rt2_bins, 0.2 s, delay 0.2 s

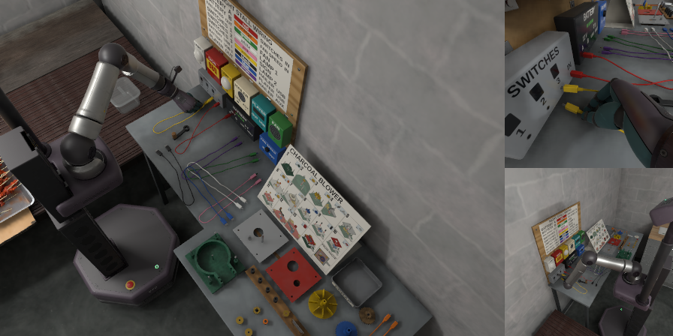R 634 143 15, 62 1 -79, 1 -100 0, 0, tips 15 45 125, 16 57 126, 6 43 71, -10 40 63, -21 39 57. Base. Camera 27 -1000 1634, 32 39 -87, 79 -61 1

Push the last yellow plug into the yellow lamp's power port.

0 128 128 128 128 128 128 255 128 128 128 128 127 128 128 128 128 128 128 128 128 128 128 128 128 128
